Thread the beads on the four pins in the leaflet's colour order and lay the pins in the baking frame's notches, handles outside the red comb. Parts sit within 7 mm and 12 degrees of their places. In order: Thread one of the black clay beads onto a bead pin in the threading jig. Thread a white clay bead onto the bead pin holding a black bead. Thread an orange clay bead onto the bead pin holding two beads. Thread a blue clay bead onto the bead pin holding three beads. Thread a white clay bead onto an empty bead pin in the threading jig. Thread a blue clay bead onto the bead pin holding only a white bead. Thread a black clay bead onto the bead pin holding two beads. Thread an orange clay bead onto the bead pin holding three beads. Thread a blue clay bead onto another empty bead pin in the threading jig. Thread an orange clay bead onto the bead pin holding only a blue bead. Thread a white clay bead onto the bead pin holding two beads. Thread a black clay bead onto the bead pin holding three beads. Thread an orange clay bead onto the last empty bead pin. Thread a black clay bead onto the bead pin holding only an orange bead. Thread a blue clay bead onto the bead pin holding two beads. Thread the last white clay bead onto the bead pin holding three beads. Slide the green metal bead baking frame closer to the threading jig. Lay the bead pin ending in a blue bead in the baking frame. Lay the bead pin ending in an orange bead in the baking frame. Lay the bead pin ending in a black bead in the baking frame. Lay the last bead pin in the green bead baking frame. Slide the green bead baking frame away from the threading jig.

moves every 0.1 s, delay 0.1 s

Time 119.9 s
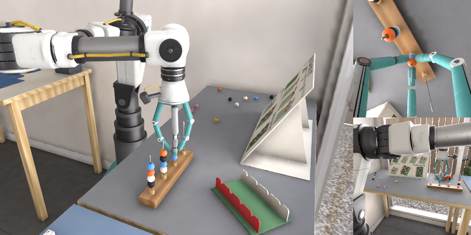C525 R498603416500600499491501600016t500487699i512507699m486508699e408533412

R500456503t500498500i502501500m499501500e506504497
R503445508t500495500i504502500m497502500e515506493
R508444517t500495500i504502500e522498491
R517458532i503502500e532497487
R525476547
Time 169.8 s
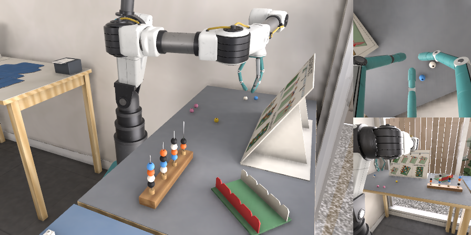C525 R582603542499600500491500600027t500480699i517510699m483510699e540540462

R531517547
R521518533
R512517520
R505512508
R501506503
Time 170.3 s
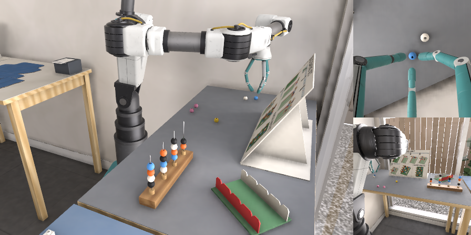C525 R593610557499600500491500600027t500480699i517510699m483510699e546543482

hold
R499499501
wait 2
R499503501
R499507501
R498513501
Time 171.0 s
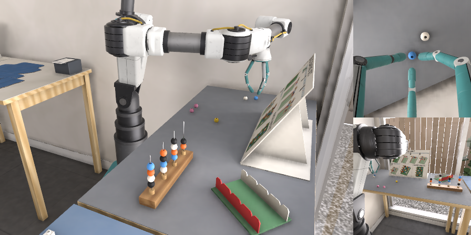C525 R593612558500600500491500600027t500480699i517510699m483510699e546544482

R498517501
R499517501
R499514501
hold
R499503501
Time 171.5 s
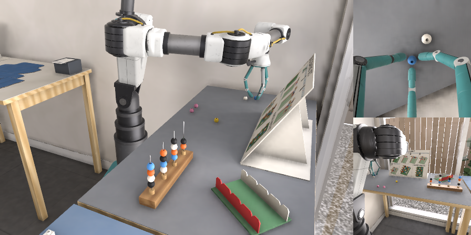C525 R593618557500600500491500600027t500480699i517510699m483510699e546547482

hold
hold
hold
Rt500501500i498499500m502499500
Rt500503500i496498500m504498500
Ri496498500m504498500
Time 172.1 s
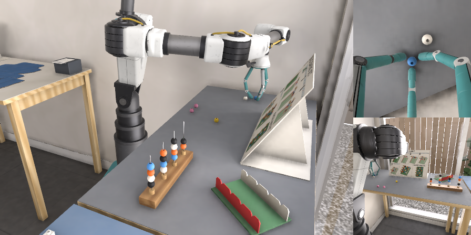C525 R593619558500600500491500600026t500480699i517510699m483510699e546548482

Rt500503500i496498500m504498500
Rt500503500i496497500m504498500
Rt500503500m504498500
Rt500499501i501500500m501500500
Rt500503499i495497498m505497498
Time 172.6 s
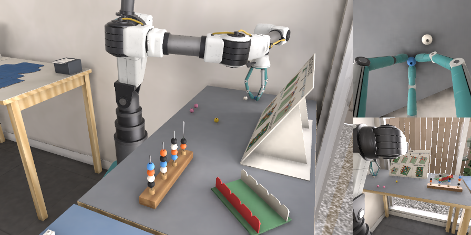C525 R593619558500600500491500600016t500485699i512507700m488507700e546548482

Rt500507498i489494496m510494496
Rt500509497i488493495m512493495
Ri489494496
R499497501
R499494501i489494496m512493495
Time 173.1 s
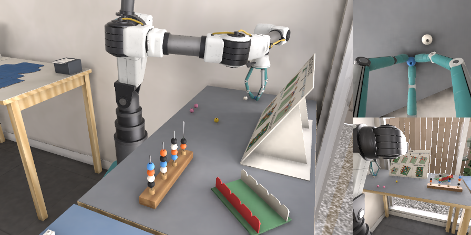C525 R593619557500600500491500600013t500486699i511506699m489506699e546548482

R498487499t500508497
R495479496i488494495
R487473484t500509497m513493495
R478470470m513492495
R469474456i487493495
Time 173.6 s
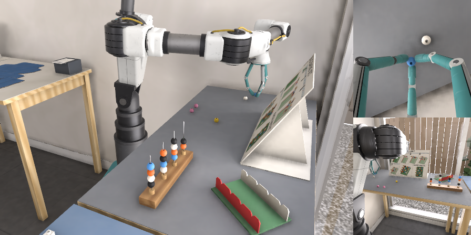C525 R592613556500600500491500600013t500486699i511506699m489506699e545545479

R463478448
R459483444500500501500
R458485442
R458485442
R458485443
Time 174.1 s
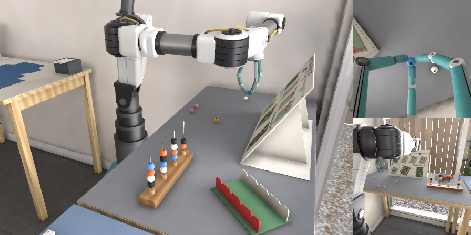C525 R577605535501600501491499600013t500486699i511506699m489506699e537542455

R458485443
R458485443
R459485443
R459485443
R458485443e445494453
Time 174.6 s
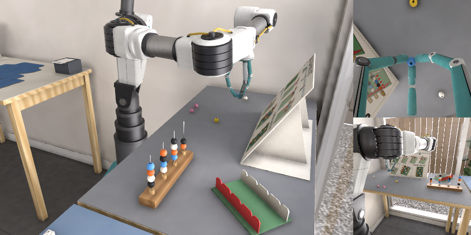C525 R560599510501600501491499600013t500486699i511506699m489506699e520541432

R458485443
R458484443
R458485443
R459485443
R459485443
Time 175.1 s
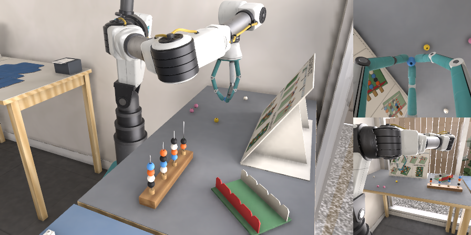C525 R543593486500600501491499600013t500486699i511506699m489506699e495539413

R458484444
R458484443
R458485444
R459485443
R459485443
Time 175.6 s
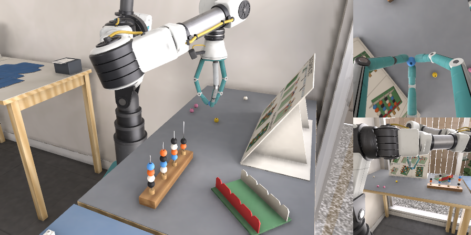C525 R526587461500600501491499600013t500486699i511506699m489506699e464539403

R459484443
R460485446
R464486451e439503508
R472489463e455506507
R481492474e471505506
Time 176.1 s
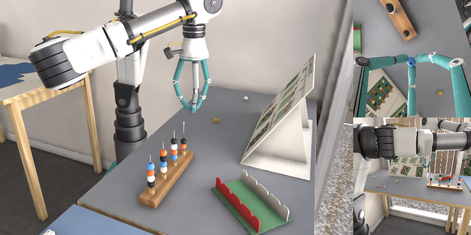C525 R510581438500600501491499600013t500486699i511506699m489506699e433538403

R489495486
hold
hold
hold
hold
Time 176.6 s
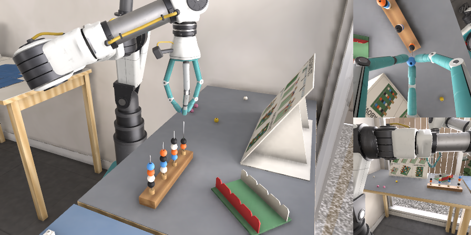C525 R505580431500600501491499600013t500486699i511506699m489506699e427540405

hold
hold
hold
R500499502
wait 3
R499504502
R498511503
R498516503
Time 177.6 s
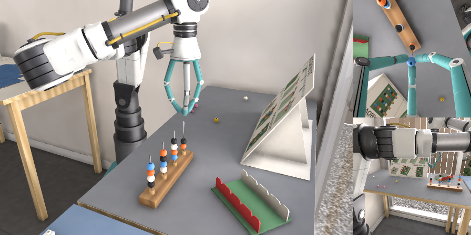C525 R505580431500600500491500600013t500486699i511506699m489506699e427540405

R498518503
R499520502
R499522502
R500528501500500499500
R499533501
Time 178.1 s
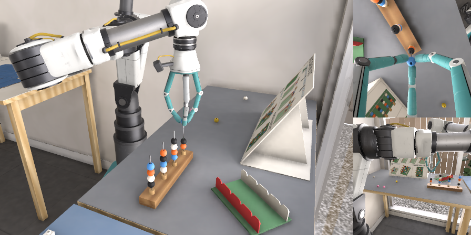C525 R505589431499600500491500600013t500486699i511506699m489506699e424540406

R499530501
R499522501
R499512501
hold
hold
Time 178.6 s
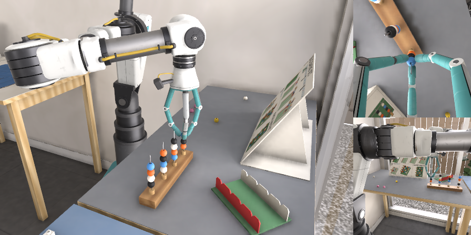C525 R505600431500600501491499600013t500486699i511506699m489506699e420539407

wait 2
R500498502t500504499i493497498m507496498
R500496502t500499500i500500501m500500501
R500490502i501500500m499500500
R499483501t500499500i501500499m499501499
R499469501t500498500i501501499m499501499
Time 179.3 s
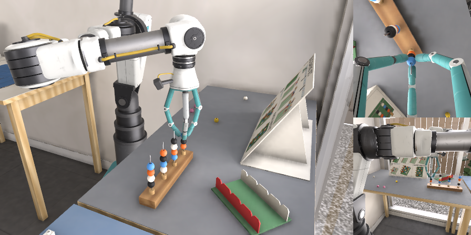C525 R505599431500600501491499600016t500484699i512507700m488507700e420539407

R501457504t500497500i502501500m498501500
R509455518t500497500i503502500m497501500
R518463533t500499500i504502500m496502500
R527481547t500499500i503502500
R532496555
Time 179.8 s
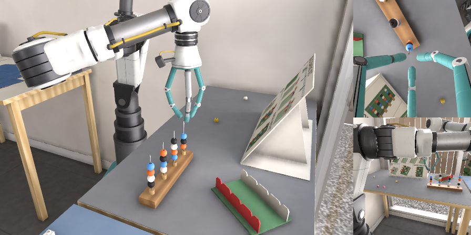C525 R507584435501600500491500600024t500481699i515509699m485509699e428539404

R534506559m499501500
R535510561e570499498
R535511562e571498503
R535511561
R534511561
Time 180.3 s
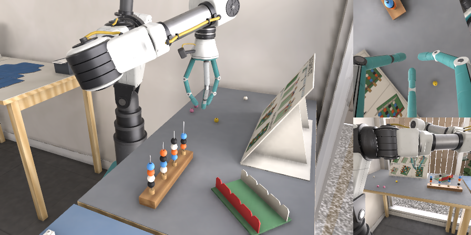C525 R522586459500600500491500600027t500480699i517510699m483510699e459538402

R534511561
R534511562
R535511561e568501528
R535511561e565501532
R535511561e562501537
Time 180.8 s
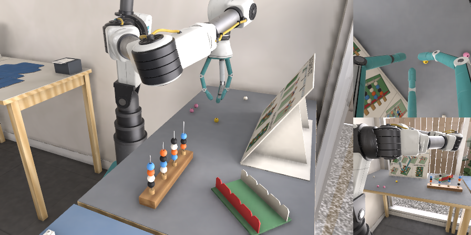C525 R537591484500600500491500600027t500480699i517510699m483510699e492538411

R534511561e558503539
R534511561e554503542
R534512561
R535512561
R535512561
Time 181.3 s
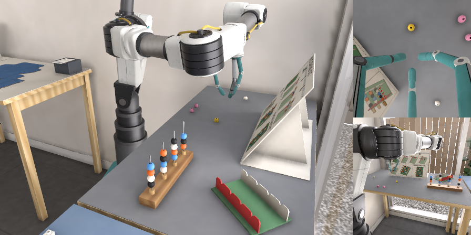C525 R552596508500600500491500600027t500480699i517510699m483510699e518539429

R535511561
R534511561
R534511560
R534511560
R535512560
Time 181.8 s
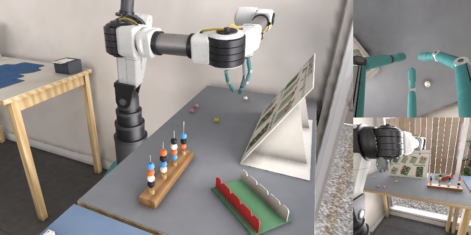C525 R567601533499600500491500600027t500480699i517510699m483510699e535540452

R532515556
R528518549
R519519534
R511517520
R504511509
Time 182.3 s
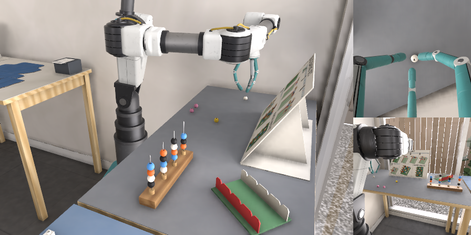C525 R580608555499600500491500600027t500480699i517510699m482510699e544543474

hold
hold
hold
hold
hold
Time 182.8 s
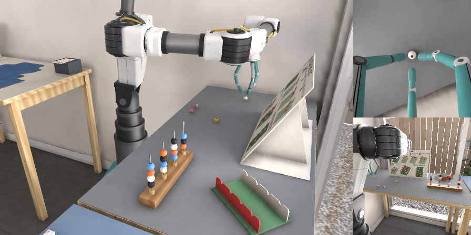C525 R581611557500600500491500600027t500480699i517510699m482510699e544544476

hold
hold
R498500501
hold
hold
R499499501
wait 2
R500503501
R499507501
R499513500500499501500
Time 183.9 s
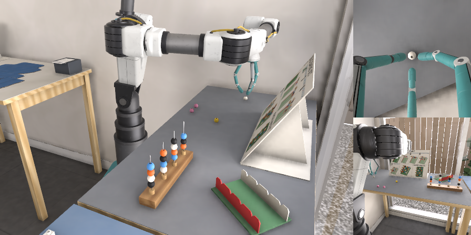C525 R581612557500600500491500600027t500480699i517510699m482510699e544545475

R499517500
R499517500
R499514501
hold
R499503501
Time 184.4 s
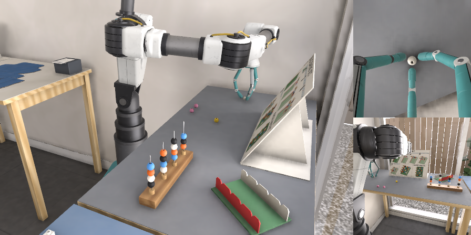C525 R581618557499600500490500600027t500480699i517510699m482510699e544548475

hold
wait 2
Rt500503500i497498500m504498500
hold
Rt500503500i497498500m504498500
Rt500503500i497498500m504498500
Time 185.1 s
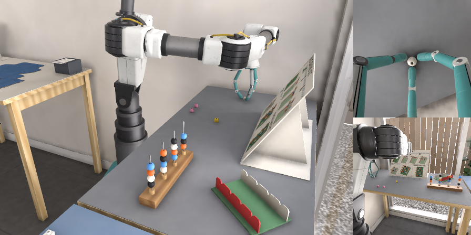C525 R581619557499600500490499600021t500483699i515508699m485509699e544549475

Rt500503500i497498500m504498500
Rt500503500i497498500m504498500
Rt500499500i499500500m501499499
Rt500504499i494497498m506496498
Rt500508497i489494495m511493495
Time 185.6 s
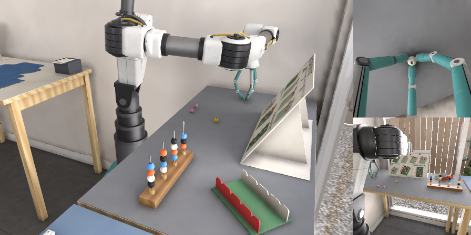C525 R581619557499600500490499600016t500485699i513507700m489507700e544549475

Rt500510497i487493495m513493495
Rm513493495
R500497501t500509497
R499492500i488493495
R498485499
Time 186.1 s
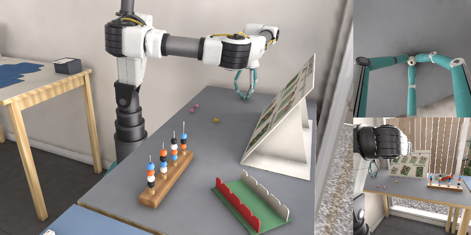C525 R581619557499600500490499600013t500486699i511506699m490506699e544549475

R493477492
R486471480
R478470465
R471475453
R467481446
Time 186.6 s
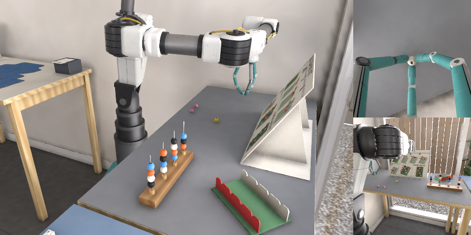C525 R577610551500600501490499600013t500486698i511506699m490506699e542544469

R465484443e473492443
R464485443
R464485443
R463485443499501501500
R464485442i488492495m513494495
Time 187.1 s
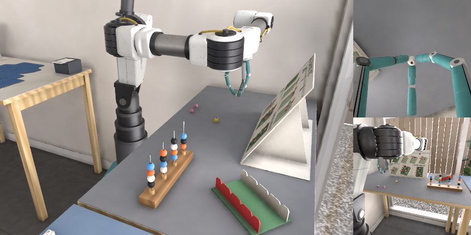C525 R563603527500600501490499600013t500486698i511506699m490506699e531541445

R464484442
R464484443
R464485443
R464485443
R464485443
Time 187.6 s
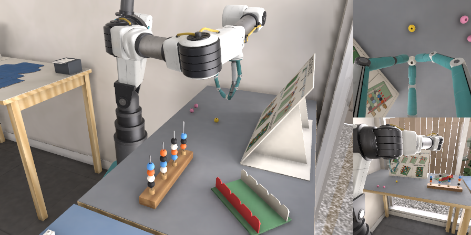C525 R548597503500600501491499600013t500486698i512506699m490506699e511540423

R464485443
R464485443499500500500
R464485443e425496470
R464485443e421496474
R464484443
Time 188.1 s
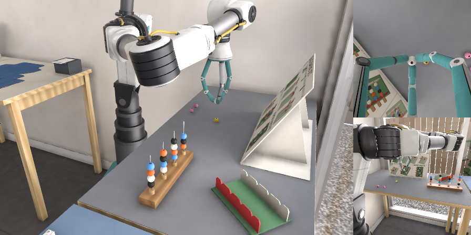C525 R534591478501600501491500600013t500486698i512506699m490506699e484539408

R464484443
R464484443
R463485443
R464485443
R465485445
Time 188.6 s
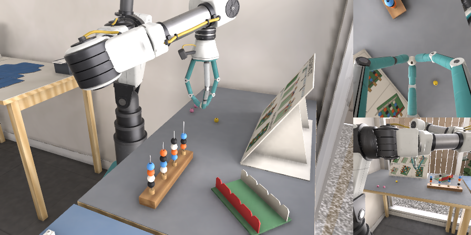C525 R519585454501600501491499600013t500486698i512506699m490506699e451538402

R467486448
R472488457
R479491468
R487494481e482503505
R494496491
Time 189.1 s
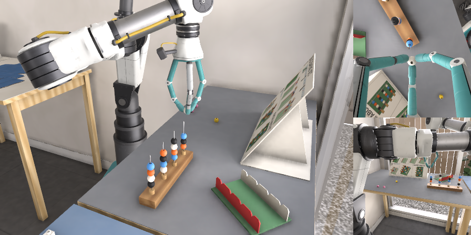C525 R507580433500600501491499600013t500486698i512506699m490506699e428539404

hold
hold
hold
R499504502
R499509502
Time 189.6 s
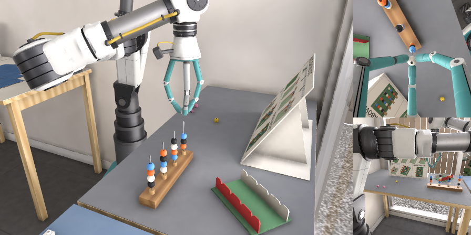C525 R505580430500600500491500600013t500486698i512506699m490506699e427540405

R499514503
R499516503
R499516502
R499516502
R499520501
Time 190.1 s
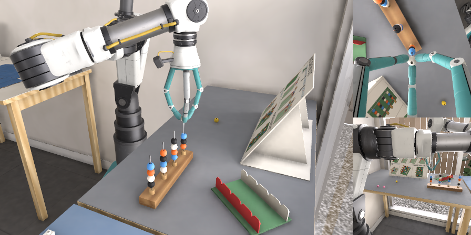C525 R505586431500600500491500600013t500486698i512506699m490506699e424540405

R500523501
R500521501
R499516502
R499509502
hold
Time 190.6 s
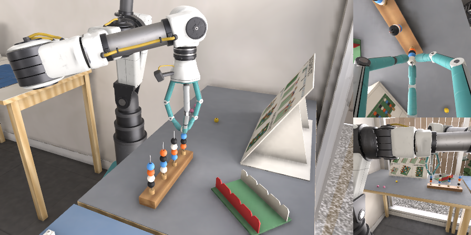C525 R505595431500600500491500600013t500486698i512506699m490506699e422539406

hold
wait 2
R499498501t500504499i493496498m506497498
R499496501t500499500i500500501m500500501
R500491501i501500500m499500500
R500484501t500499500i501501500m499501500
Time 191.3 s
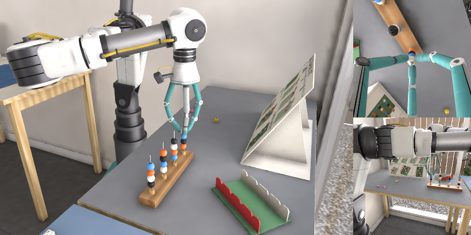C525 R505595431500600500491500600015t500486699i513507699m489507699e421539406

R502471499500499500500t500498500i501501499m498501499
R507463495500497500500t500498500i502501500
R519471484500490500500i502501500m497501500
R531487473500484500500t500499500i502501500m497502500
R540505464499479500500t500499500m497502500
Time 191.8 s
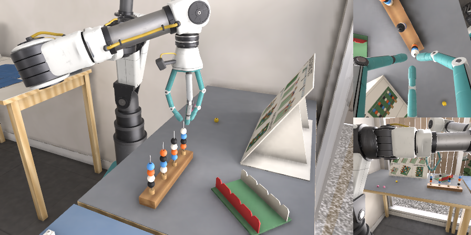C525 R507585429500600500487500599020t500483699i515508699m486508699e426539405

R544515461499477500500i501501500
R545520460499476499500t500499501
R546522460499476499500
R545523460499476499500
R545523460499476499500
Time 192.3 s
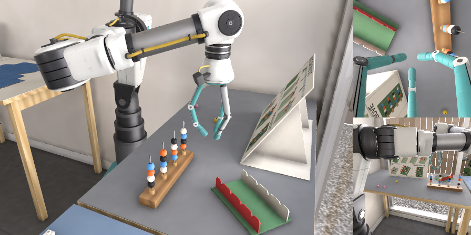C525 R525590413500600501457499590025t500481700i516509699m484510699e440539402

R545523460499476499500e538503498
R545522460499477499500e540501500
R543520462498478499500
R539518465498479499500
R530514473498484499500
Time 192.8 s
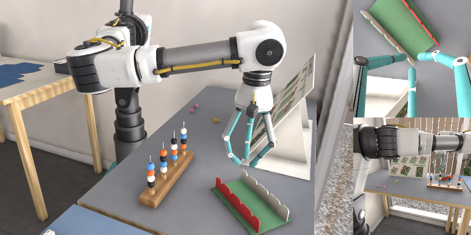C525 R544600396499600502429498571025t500481700i516509699m484510699e457541402

R520510482499489499500
R511504490499494499500
hold
hold
hold
